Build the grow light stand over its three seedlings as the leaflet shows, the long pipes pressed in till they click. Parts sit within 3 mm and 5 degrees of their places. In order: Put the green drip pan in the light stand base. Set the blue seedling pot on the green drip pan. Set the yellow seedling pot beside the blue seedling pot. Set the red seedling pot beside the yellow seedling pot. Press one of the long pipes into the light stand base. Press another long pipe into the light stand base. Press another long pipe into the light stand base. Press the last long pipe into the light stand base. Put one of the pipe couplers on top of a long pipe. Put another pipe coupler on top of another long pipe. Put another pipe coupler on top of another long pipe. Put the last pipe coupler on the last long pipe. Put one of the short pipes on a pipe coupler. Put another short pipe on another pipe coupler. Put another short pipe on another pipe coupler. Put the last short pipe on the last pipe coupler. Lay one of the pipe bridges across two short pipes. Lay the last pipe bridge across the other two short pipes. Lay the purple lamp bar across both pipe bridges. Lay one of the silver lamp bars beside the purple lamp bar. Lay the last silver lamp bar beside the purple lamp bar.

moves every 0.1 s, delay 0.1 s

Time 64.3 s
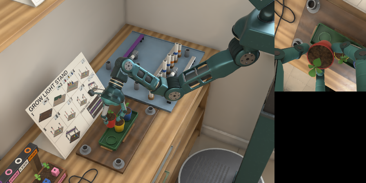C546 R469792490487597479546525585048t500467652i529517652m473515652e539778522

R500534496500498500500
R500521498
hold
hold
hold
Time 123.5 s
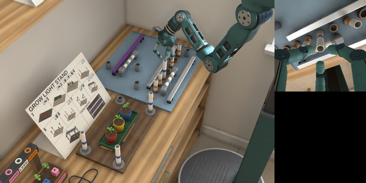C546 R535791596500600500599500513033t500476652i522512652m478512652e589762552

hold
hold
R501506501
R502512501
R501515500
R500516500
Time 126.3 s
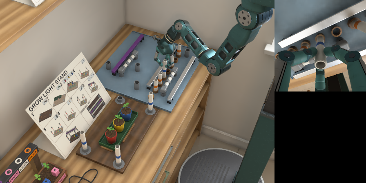C546 R535804596500600500599500513015t500485651i514508652m486508652e592764548

R500486500
R500484500
R500483500
R500486500
R500492500
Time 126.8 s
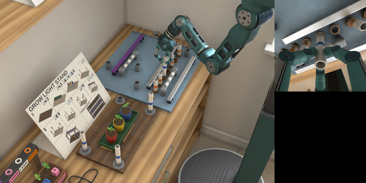C546 R535797596500600500599500513015t500485651i514508652m486508652e590763550

hold
hold
hold
R496485499
R490469497
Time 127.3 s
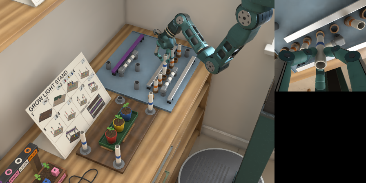C546 R535795596500600500599500513015t500485651i514508652m486508652e590763551

R479461494
R470464490
R461470485
R455476481
R453483476
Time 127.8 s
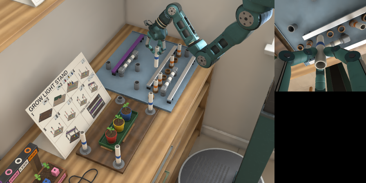C546 R521778591500600500599500513015t500485651i514508652m486508652e579758556

R452488473500499500500
R453494469
R455498466
R457503463
R459506462500499501500
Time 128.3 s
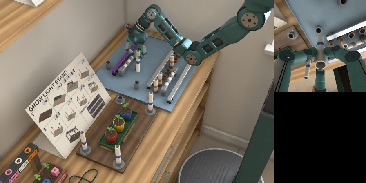C546 R497774576501600500599499514015t500485651i514508652m486508652e564751553

R463512461
R467517461
R472523464
R477528469
R485532478
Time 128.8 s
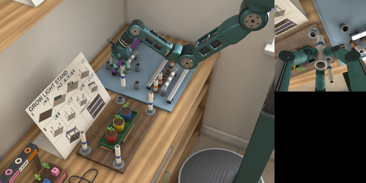C546 R479782557501600500599499515015t500485651i514508652m486508652e556748543

R492532488500499500500
R497521495
hold
R500500500
hold
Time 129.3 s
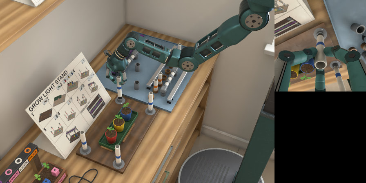C546 R476793552501600500599499516015t500485651i514508652m486508652e555749540

hold
hold
hold
R501499501
hold
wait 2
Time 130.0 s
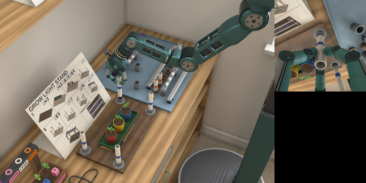C546 R476792552501600500599499516015t500485651i514508652m486508652e556749540

R500501500
R500503500
R500505500
R500506499
R500506499
R500506499500500501500
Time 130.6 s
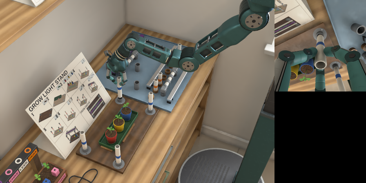C546 R476794552501600500599499516015t500485651i514508652m486508652e556749540

R500505500
R500505500
R500505501
R500506500
R500506500
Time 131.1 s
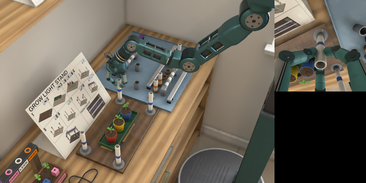C546 R476797552500600500599500516015t500485651i514508652m486508652e557750540

R500506500
R500505500
R500505500
R500506500
R501506500
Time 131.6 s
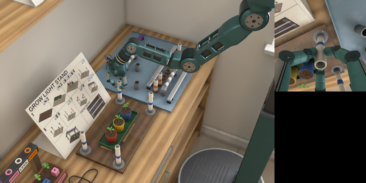C546 R476800552500600500599500516015t500485651i514508652m486508652e557750540

R500504500
hold
hold
Rt500518490i476486483m524486483
R500503500t500531479i462478465m538478465
R501506500t500539468i455474448m545474447
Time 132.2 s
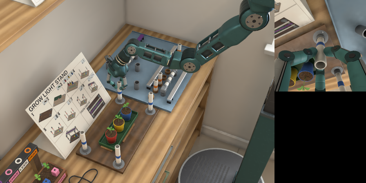C546 R476801552500600500599500516015t500485651i514508652m487508652e557750539

R501510500t500539467i455474447m545474446
R501514500m545474447
R501517500t500538469i455474448m545474448
R502517500t500538468
hold
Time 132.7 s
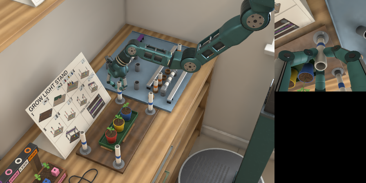C546 R476802552498600501599502516013t500487650i513508650m487508650e557750540

hold
R501511500
R501506500
R501501500
R501497500
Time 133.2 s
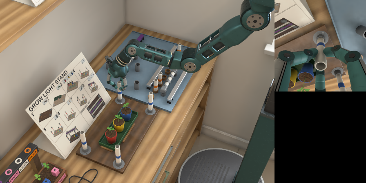C546 R476802552499600500599501516013t500486650i513508650m487507650e557750540

R501496500
hold
hold
R501499500
hold
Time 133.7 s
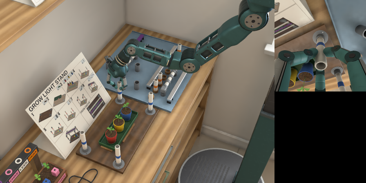C546 R476802552500600500599500516013t500486650i513508650m487507651e558751539

hold
hold
Rt500526483i467481473m533481473
Rt500505498i493496497m507496497
Rt500499500i500500501m500500501
Rt500499500i501500500m499500500
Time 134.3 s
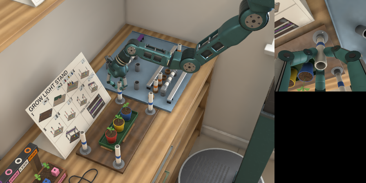C546 R476802552500600500599500516016t500485651i514508651m486508652e558751539

R501500500t500499499i501500499m499500499
Rt500499499i501501499m499501499
Rt500495500i504502500m495503500
Rt500493501i506503501m494504501
Rm495503501
hold
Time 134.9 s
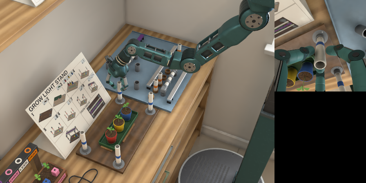C546 R476801552500600500599500516029t500477651i520511652m480511652e558751539

R500497500t500499501
R499488500
R498479500t500495500i504502500m496502500
R499473500t500495500
R503471505500502500500t500496500
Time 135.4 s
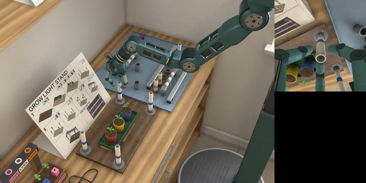C546 R476796552500600500599500516037t500473652i523513652m477513652e557750540

R512474517500505500500
R520484528500508500500
R527501535499510499500
R529516536499511499500
R529526534500511500500
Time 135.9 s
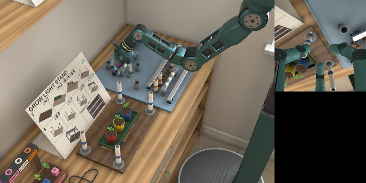C546 R485789564500600500600500504042t500471652i525515652m475514652e560752543

R526531529501510500500
R523534524500508500500
R519535518500507500500
R513535512
R507528506501503500500
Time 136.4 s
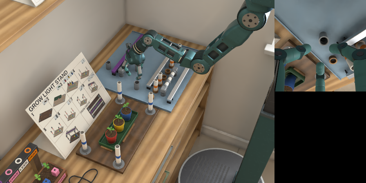C546 R497805576500600499599500488042t500471652i525515652m475514652e572758545

R503516503
hold
hold
hold
R499506499500499500500
R499512499
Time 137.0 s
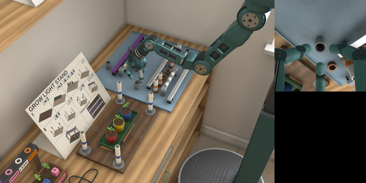C546 R498811578500600500599500487042t500471652i525515652m475514652e574759545

R499516500
R499516500
R500515500
R500513500
R500512500
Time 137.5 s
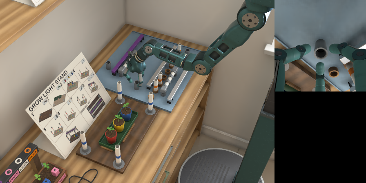C546 R497818577500600500599500487042t500471652i525515652m475514652e574759545

R500509500500500500500
R500505500
hold
hold
Rt500502500i498499500m502499500
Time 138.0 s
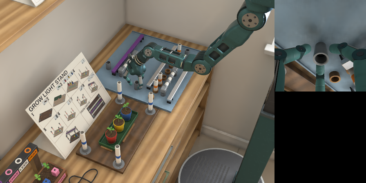C546 R497822578500600500599500488042t500471652i525515652m475514652e573759545

Rt500504500i496498500m504498500
Rt500504500
Rt500504500i496498500m504498500
Rt500504500i496498500m504498500
Rt500504500i496498500m504498500
Rt500504500i496498500m504498500
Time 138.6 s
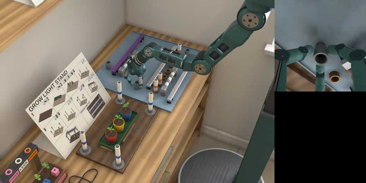C546 R497822578500600500599500488031t500476652i521512652m480512652e574759545

Rt500504500i500500501m500500501
Rt500502499i496498498m504498498
Rt500506497i491495495m509495495
Rt500509495i485492492m515492492
hold
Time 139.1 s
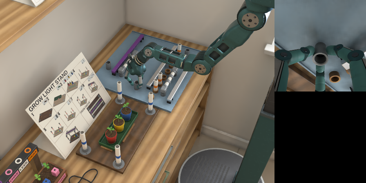C546 R497822578500600500599500488026t500479652i518511652m482510652e574759545

R500499500t500509496
R500494500
R500489500
R500483500m513493494
R501481500
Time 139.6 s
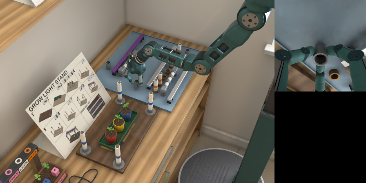C546 R497819577500600500599500488025t500480651i518511652m482510652e574759545

R500486500
hold
hold
hold
R500486494500499500500
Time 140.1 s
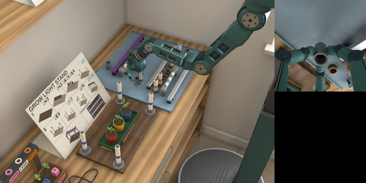C546 R497815577500600500599500488025t500480651i518511652m483510652e574759545

R501472488500497500500
R503464479500494500500
R505465471500492499500
R506465465500491499500
R507467461499491500500
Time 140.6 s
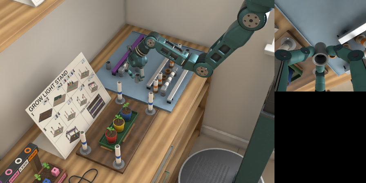C546 R499800568500600501600500496025t500480651i518511652m483510652e575760542

R509468459499490500500
R512470458500488499500
R514472458500488499500
R516475458499488500500
R518480459499488500500
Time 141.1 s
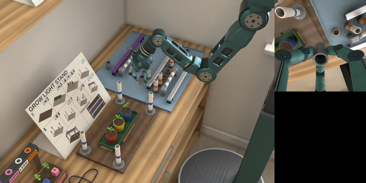C546 R504784547499600501599500516025t500480651i518511652m483510652e576761536

R519487461500488499500
R517500469500490499500
R513511478499492500500
R507511488
hold
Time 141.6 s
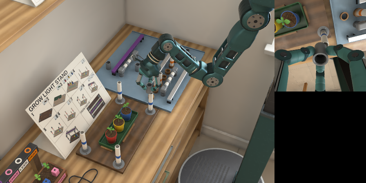C546 R513783531499600500594501533025t500480651i518511652m483510652e582764531

hold
hold
hold
R500500500
R501501501
R502503503
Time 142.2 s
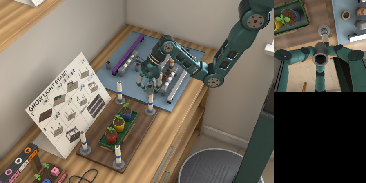C546 R513783530499600500594501533025t500480651i518511652m483510652e583764530

R502504504
R502504504
R502503504
R503503505
R502503505
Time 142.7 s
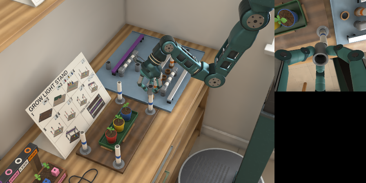C546 R514785532499600500594501533025t500480651i518511652m483510652e584765531

R502503504
R501504502
R501505501
R500505500
R500505500
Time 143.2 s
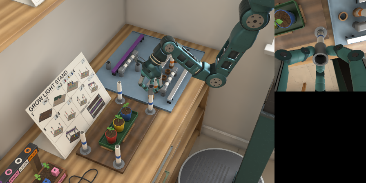C546 R514787534499600500594501533025t500480651i518511652m483510652e586765531

R500506500
R500506500
R500505500m513494494
R500505500m513494494
R500505500m513494494
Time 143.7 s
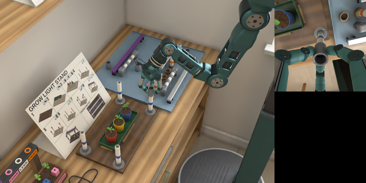C546 R514790534499600500594501533025t500480651i518511652m483510652e588766531

R500505500m513494494
R500505500m513494494
R500505500m513494494
Rm513494494
R500502500i487493494m513494494
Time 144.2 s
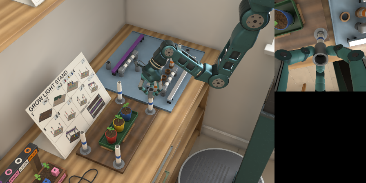C546 R514792534499600500594501533025t500480651i518510652m482510652e589766530

Ri487493494m513494494
Ri487493494m513494494
R499500500i487493494m513494494
Ri487493494m513494494
Ri487493494m514494494
Ri487493494m514494494
Ri487493494m514494494
Ri487493494m514494494
Ri487493494m514494494
Ri487493494m514494494
Rt500508497i487493494m513494494
Rt500504498i494497497m506497497
Rt500499500i500500501m500500501
Ri501500500m499500500
Rt500498500i501501500m499501500
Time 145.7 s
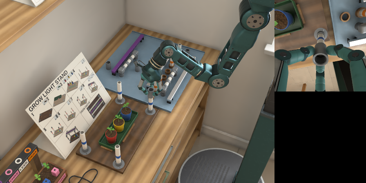C546 R514792534499600500594501533028t500478652i519511652m481511653e589766530

Rt500498500i502501499m498501499
Rt500497500i503502500m497501500
Rt500495500i505503500m494503500
Rt500495500
Rt500496501
hold
R501494500
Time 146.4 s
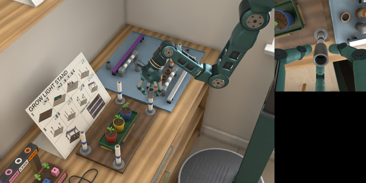C546 R514792534499600500594501533041t500472652i525514652m475514652e589766530

R501484500
R499472502500501500500
R498462506
R496459517500504499500
R494461530500507499500
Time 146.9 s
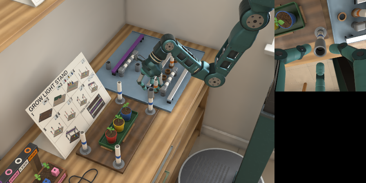C546 R514782535499600500595501532042t500471653i525514652m474515652e583764532

R493467542500509499500
R494473550501510499500
R498480554501511499500
R501485556500512500500
R505490556500512500500
